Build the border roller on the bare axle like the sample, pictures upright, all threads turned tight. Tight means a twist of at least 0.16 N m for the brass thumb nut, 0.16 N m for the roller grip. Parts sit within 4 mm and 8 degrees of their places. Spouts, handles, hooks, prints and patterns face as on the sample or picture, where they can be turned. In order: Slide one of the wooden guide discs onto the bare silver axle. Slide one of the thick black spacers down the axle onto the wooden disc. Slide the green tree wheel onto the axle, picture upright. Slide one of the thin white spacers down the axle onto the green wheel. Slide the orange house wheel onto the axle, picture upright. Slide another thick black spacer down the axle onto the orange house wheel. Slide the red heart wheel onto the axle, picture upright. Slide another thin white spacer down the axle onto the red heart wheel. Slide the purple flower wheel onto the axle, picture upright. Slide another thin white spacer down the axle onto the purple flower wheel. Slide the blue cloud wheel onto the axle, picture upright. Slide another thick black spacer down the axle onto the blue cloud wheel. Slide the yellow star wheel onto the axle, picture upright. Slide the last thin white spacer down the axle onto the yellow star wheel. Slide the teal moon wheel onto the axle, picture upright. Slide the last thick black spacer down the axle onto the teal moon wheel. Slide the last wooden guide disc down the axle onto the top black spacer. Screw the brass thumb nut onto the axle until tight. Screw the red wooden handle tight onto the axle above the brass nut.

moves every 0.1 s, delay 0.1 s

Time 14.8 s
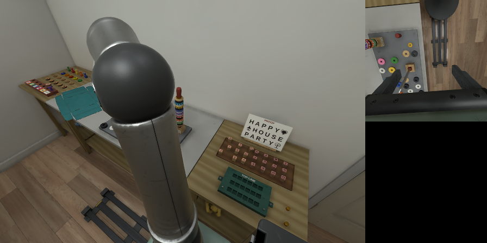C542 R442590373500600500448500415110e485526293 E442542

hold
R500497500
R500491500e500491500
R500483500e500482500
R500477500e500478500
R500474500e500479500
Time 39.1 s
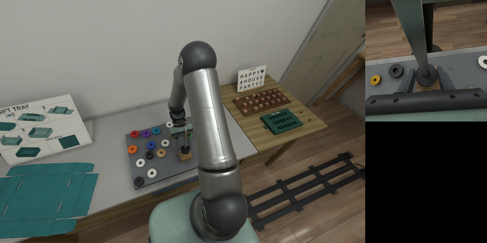C553 R504681340521572433404500470045e510558341 E481552

hold
hold
hold
hold
R496499514
R494499529
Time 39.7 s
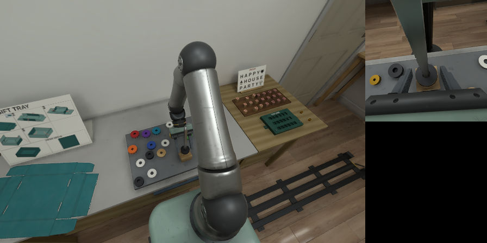C553 R503681343520572434404500471059e509559342 E481552

R496503540
R501508546500501500505
R508514548500502500500
R514518545500503500500
R514516536
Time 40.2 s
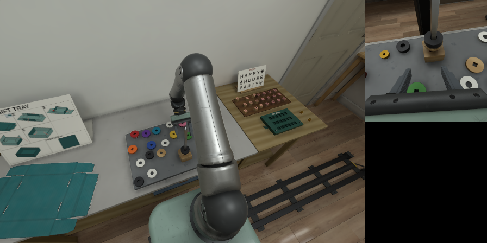C553 R505686367519571433404500473064e511574351 E481552

R510511525501501500500
R505506513
hold
R501500500500500500500
hold
R500502499
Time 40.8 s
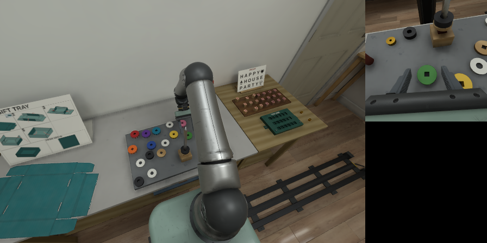C553 R508689374518572433403500474064e512580354 E481552

R500510497
R501518494
R501519495
R501514498
R500508500
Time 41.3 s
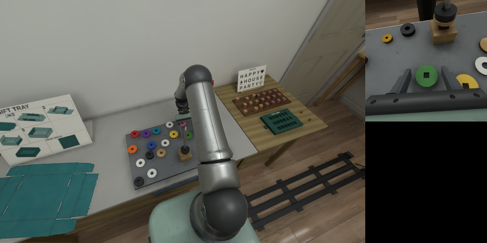C553 R508695372518572433403500474064e512584356 E481552

R500504500
hold
hold
R500500500500500500476
hold
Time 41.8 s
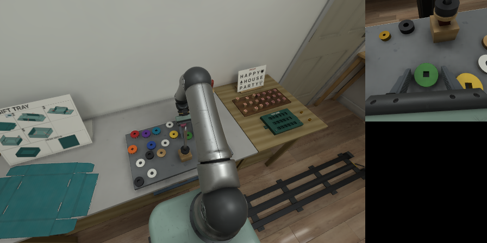C553 R509698372518572433403500474064e512585356 E481552

hold
hold
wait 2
R500486499
R500470498
R500457496500499500500
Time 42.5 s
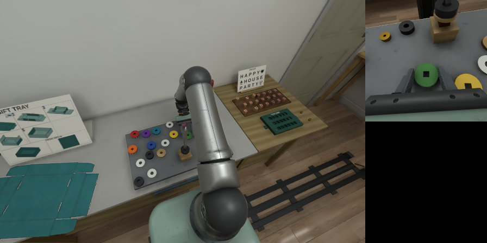C553 R509695372518572433403500474050e512583355 E481552

R499451493500498500500
R498447490499497500500
R498447488499497500500
R498448487499497500500
R497448486499496500500
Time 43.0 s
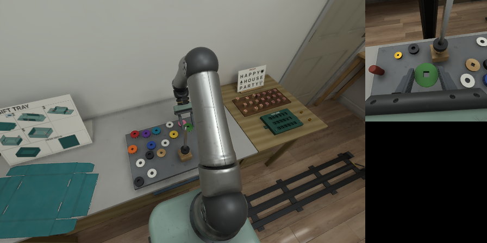C553 R508668368520572434405500470050e513562345 E481552

R497448487500496500500
R498448487500497500500
R498448485499498500500
R497450482499497499500
R495459473499497499500
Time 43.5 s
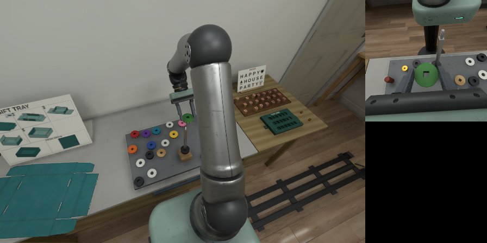C553 R507639360524572435407499464050e514543328 E481552

R494469464499497500500
R494483464500498500500
R494495469500499500500
R496500483
R499500495
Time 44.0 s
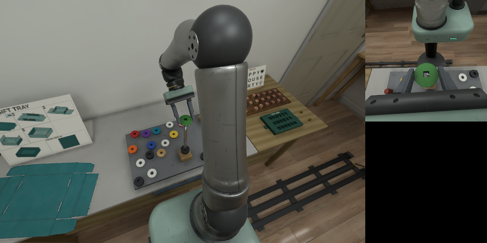C553 R504625343528572436408500460050e515531311 E481552

hold
hold
R501503499500499500500
R502507497
R502512498
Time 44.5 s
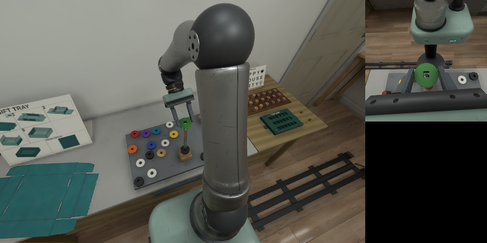C553 R504626341528572436409500459050e515531310 E481552

R501515499
R500515500
R500516500
R500523500
R500531500
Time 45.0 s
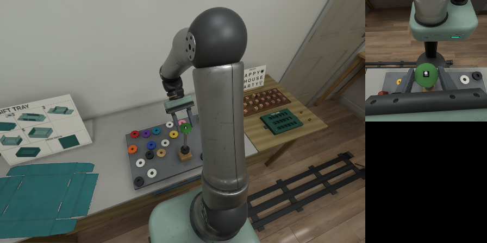C553 R504635340528572436409500459050e514533314 E481552

R500539500
R500544500
R500546501e496522527
R500546501
R500546500
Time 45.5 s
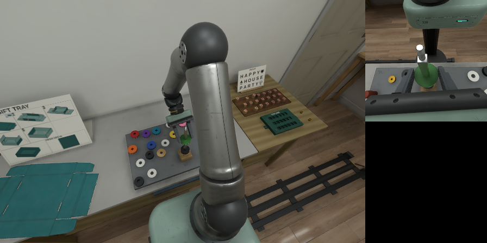C553 R504658340528571436409500459050e511542327 E481552

R499544500
R500534500
R500523500
R500512500
R500505500500500500514
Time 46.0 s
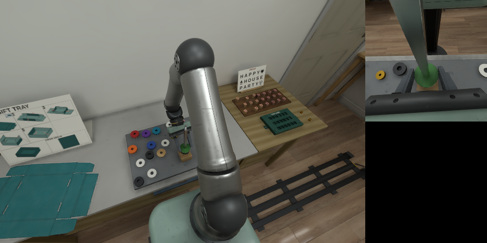C553 R504677340528572436409500459050e507555338 E481552

hold
hold
hold
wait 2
R492499515
R483500530
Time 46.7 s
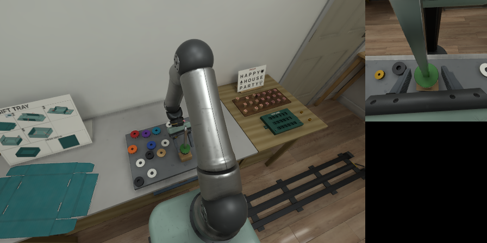C553 R504677341528572436409500459064e507557340 E481552

R473506534
R465513531500500500495
R459519526
R458523520
R462521515501501500500
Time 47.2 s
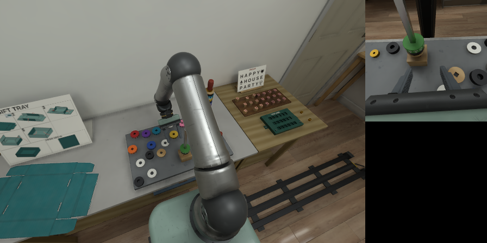C553 R488682357528571436409500459059e499569346 E481552

R470516512
R484509506
R495504501
R500500500
hold
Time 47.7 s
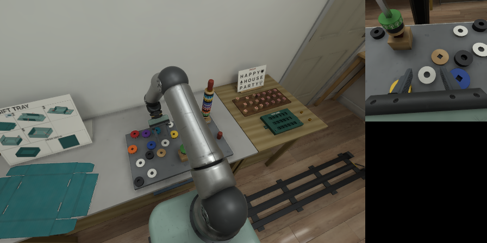C553 R475689362528572436408500460059e492580349 E481552

hold
hold
R501510497
R502520495
R502520495
R501514498
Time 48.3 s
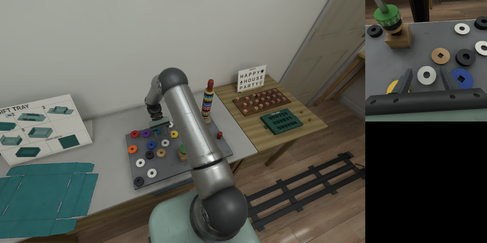C553 R475694361528572436408500460059e492583349 E481552

R501508499
hold
R500501500
R500500500500500500476
hold
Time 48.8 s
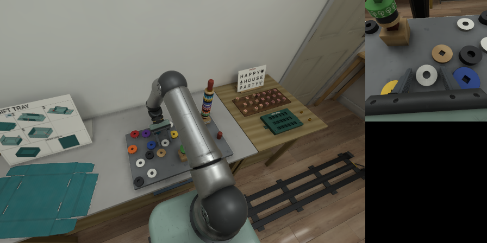C553 R476698360528572436408500460059e491585350 E481552

hold
hold
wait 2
R500490500
R501477500
R503464498500501500500
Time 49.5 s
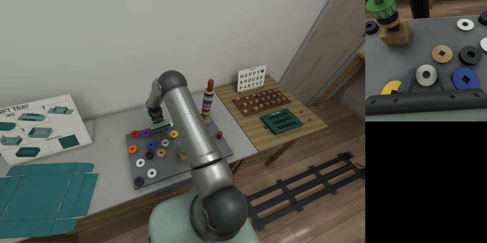C553 R476695360528572436408500460045e492581349 E481552

R505456496
R507452495499501500500
R509452494499502500500
R510453493499503500500
R511453492
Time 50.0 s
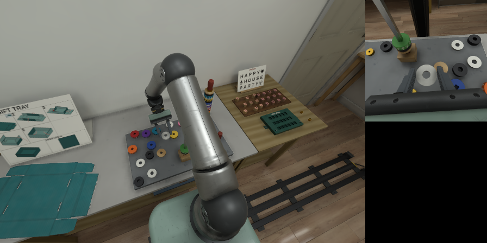C553 R479672358526572436407500462045e497565342 E481552

R512453492500502500500
R511453492500502500500
R511453493499502500500
R511453493499502499500
R514454491500502499500
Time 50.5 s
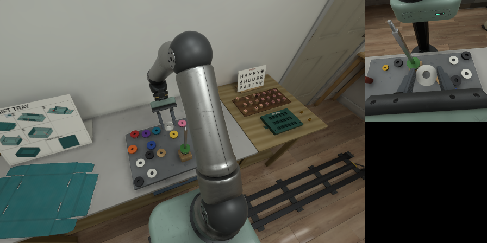C553 R485646353523572435406499466045e505547330 E481552

R517458488500502500500
R525467482499502500500
R532477478
R529488481500501500500
R521497486500501500500
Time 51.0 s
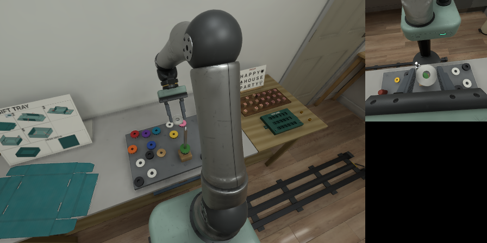C553 R497626345521572434405500469045e514533314 E481552

R511501493
hold
hold
hold
R501504498
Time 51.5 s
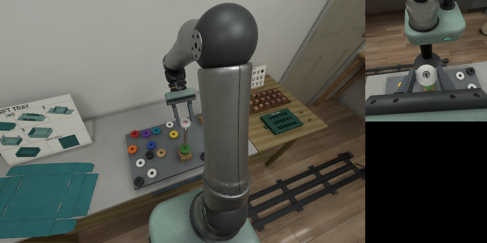C553 R503625341521572434405500470045e516531310 E481552

R502508496
R502512497
R501515499
R500516500
R499517500
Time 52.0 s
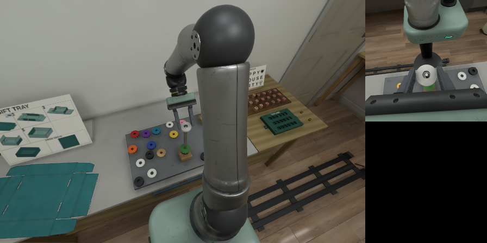C553 R504631340521572434405500470045e516532312 E481552

R499523500
R500530501e500512518
R500536500
R500540500
R500541500
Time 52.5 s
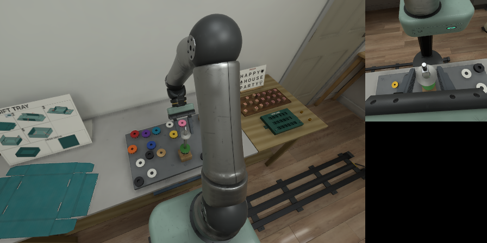C553 R504649340521572433405500470045e514539324 E481552

R500541500
R500541500
R500539500
R500531501
R500522500
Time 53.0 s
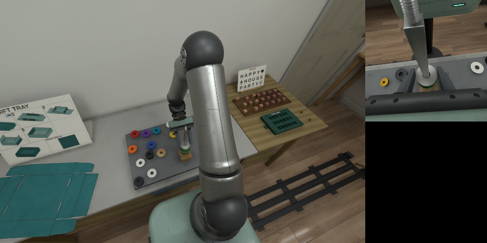C553 R504669340521572433405500470045e511549334 E481552

R500513500
R500505500500500500514
hold
hold
hold
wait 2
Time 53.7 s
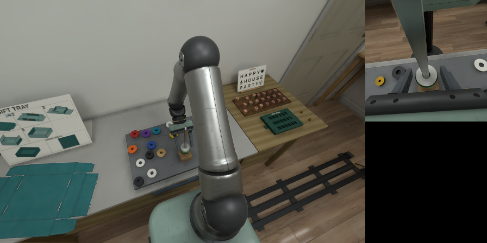C553 R504674340521572433405500470059e510553338 E481552

R494500512
R485500523
R472502526500498500500
R461505523500497500505
R454509515500497500500
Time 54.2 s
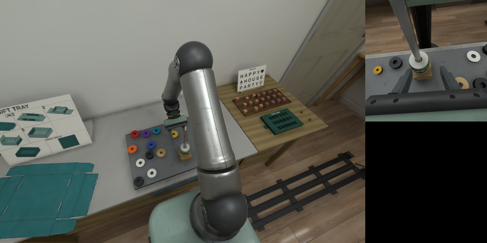C553 R492675351522572434405500468064e504560342 E481552

R452511506500496500500
R451511501501496500500
R450511500501496500500
R450511499500496500500
R451511499500496500500
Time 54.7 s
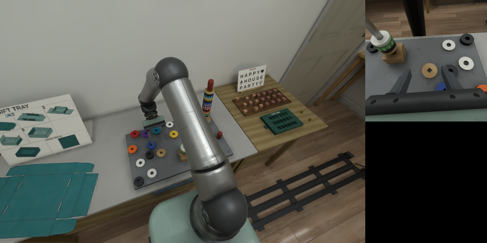C553 R464681352528572436408500461064e488572343 E481552

R451512499500496500500
R451512499500496501500
R451511499500496501500
R453510499500496500500
R462509499500497500500
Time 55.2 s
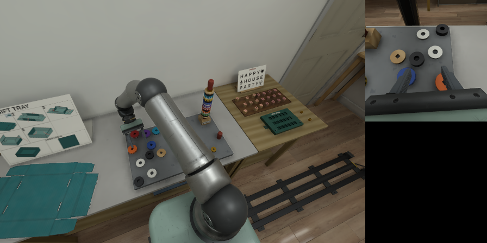C553 R440686352532571438411500454064e475586341 E481552

R473507499
R486504499
hold
hold
R501499501500499500500
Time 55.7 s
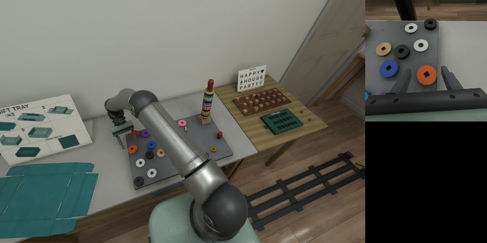C553 R430689351533572439412500452064e468596339 E481552

hold
R500500500
R500502499
R501511497
R502519495
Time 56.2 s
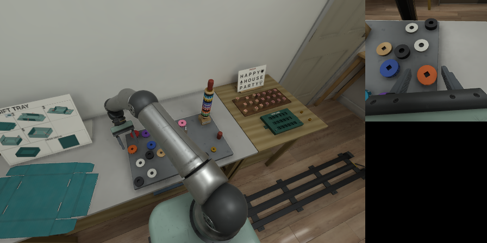C553 R430690351534572439413500451064e467596339 E481552

R502518496
R501513498
R501508500
R500504500
hold
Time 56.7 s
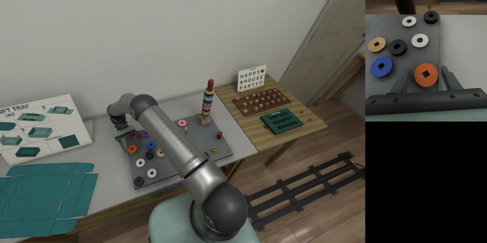C553 R431697350534571439413500451064e467601339 E481552

hold
R501500500500500500476
hold
hold
hold
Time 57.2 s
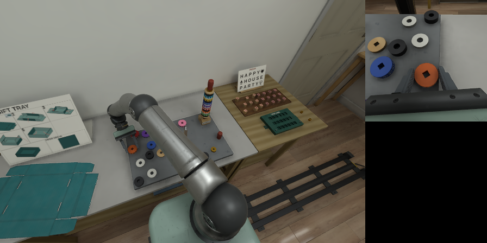C553 R431697350534571439413500451050e467601339 E481552

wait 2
R502488500500501500500
R506474500500502500500
R515463499501505500500
R525458498500507500500
R532457498500509500500
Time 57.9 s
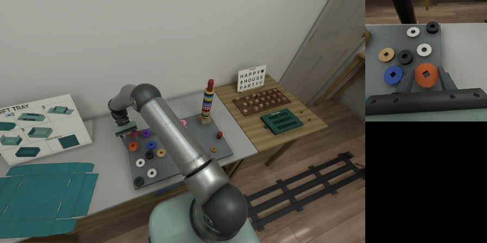C553 R436685349530572438410500456050e471590340 E481552

R536461498500510500500
R539464497499511500500
R540465497499512500500e538460496
R540465498500512500500
R539465497499511500500
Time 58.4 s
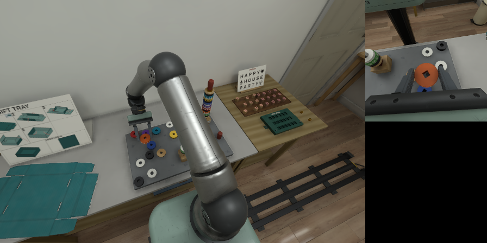C553 R457664348516572433403500476050e490563338 E481552

R537464496499510499500
R536462497500510499500
R534459497500509500500
R531457496499509500500
R530457496499508500500
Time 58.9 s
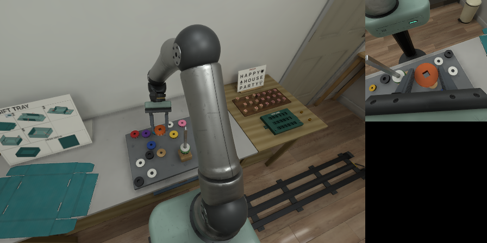C553 R478640345502572431400500498050e510540324 E481552

R531459495499508500500
R537467494500508500500
R542477493500508500500
R539489493499507499500
R530498495499506499500
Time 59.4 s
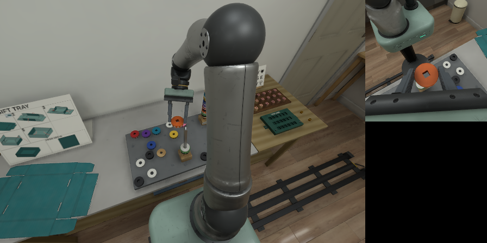C553 R499625342491572431401500513050e521530311 E481552

R515501498
R505500499
R500500500
hold
hold
R500503498500498500500
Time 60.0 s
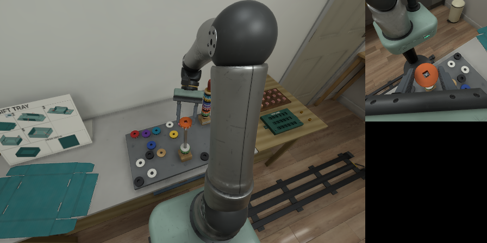C553 R503625341489572431401500516050e522530310 E481552

R500507496500496500500
R500511497
R500514499
R500516500
R500517500
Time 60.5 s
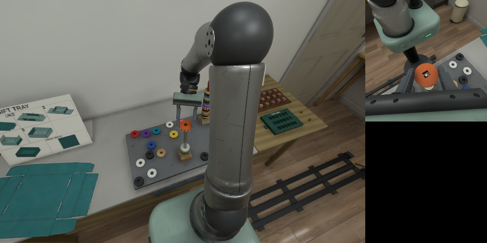C553 R503630340492572431401500512050e522531313 E481552

R500523501
R500530500
R500535500
R501537500
R500538500
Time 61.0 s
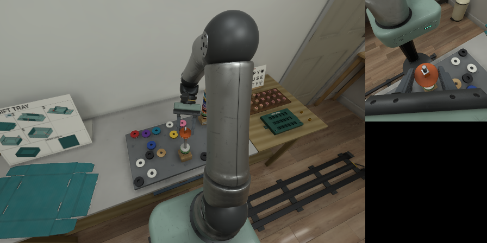C553 R503644340492571431401500512050e521536320 E481552

R500538500
R500538501
R500537501
R500530500
R500521500
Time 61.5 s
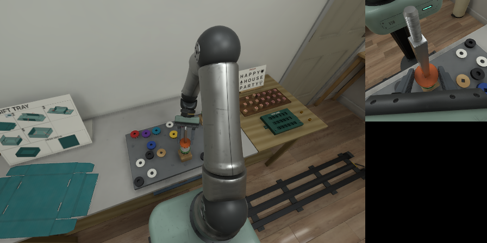C553 R503665340492571430401500512050e519547334 E481552

R500512500
R500505500501500500514
hold
hold
hold
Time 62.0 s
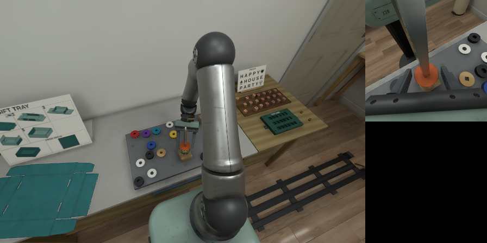C553 R503672340492572431401500512064e519551337 E481552

hold
hold
R499499513
R495496525
R481493528500499500500
R466491522500498500495
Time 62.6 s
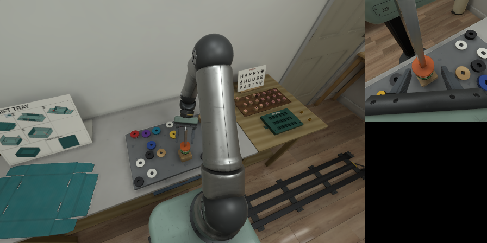C553 R501671347492572431401500512064e518553338 E481552

R457492509500497500500
R455495496500497500500
R456502483500497500500
R460509475500496500500
R464513469500495501500
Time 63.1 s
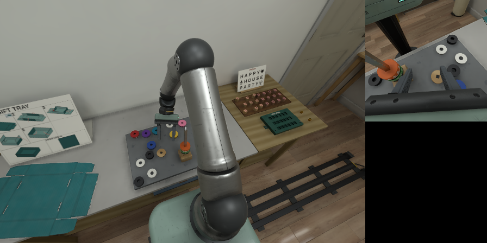C553 R478669346496572431400501506059e507555338 E481552

R467515467500495501500
R470517466500495500500
R472518465500495500500
R473519463500495500500
R473519463500495500500
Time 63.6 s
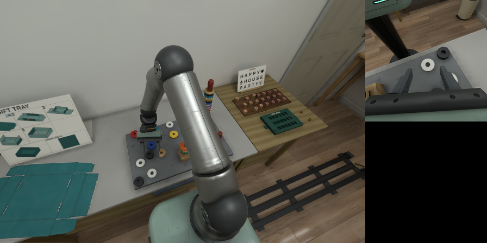C553 R460678327503572430400500496059e495558336 E481552

R474520463500495500500
R476520464500495501500
R481516472500496501500
R487510480500497500500
R493505489
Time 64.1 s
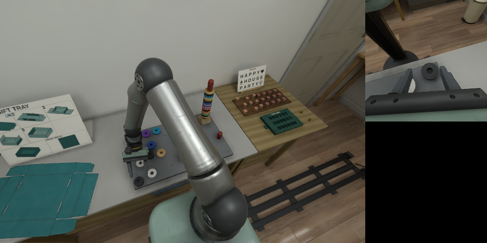C553 R448688309509572431401500487059e481565334 E481552

R498502497
hold
hold
R500510497
R501519494
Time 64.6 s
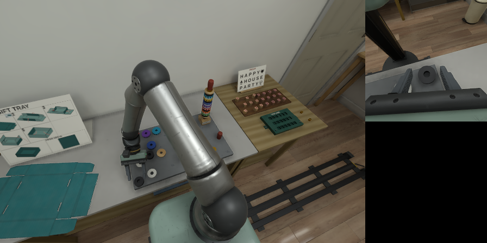C553 R446690307510572431401500486059e479566334 E481552

R501519495
R500513498
R500508500
R500504500
hold
